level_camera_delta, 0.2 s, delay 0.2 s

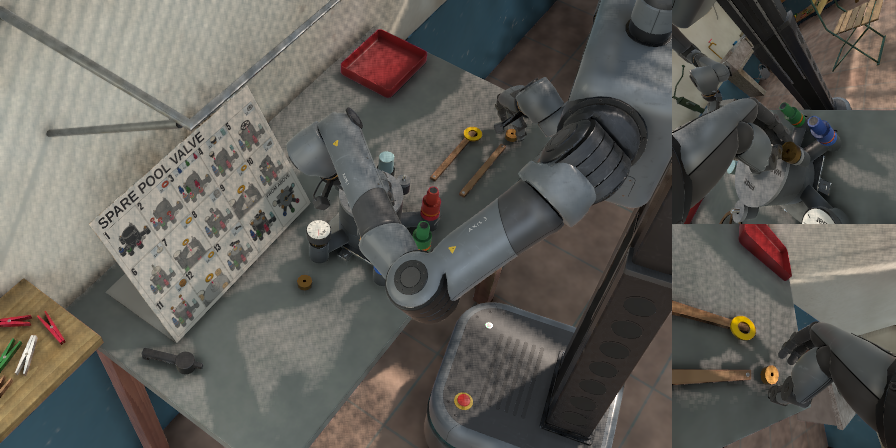R 407 1366 1284, 24 97 8, -31 0 95, 46, tips 16 15 124, 26 78 125, 6 78 125, -13 40 66. L 70 1272 956, 1 100 1, -99 1 -15, 0, tips 5 -49 116, 24 -57 123, 6 -58 123, -14 -43 56. Camera 1407, 0 80 59, 100 0 0

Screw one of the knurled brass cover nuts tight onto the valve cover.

R499517496500500500485t500507500i500492500m500492500r500500499 L493498497499499501542t509534507i502481502m500484501r500502509
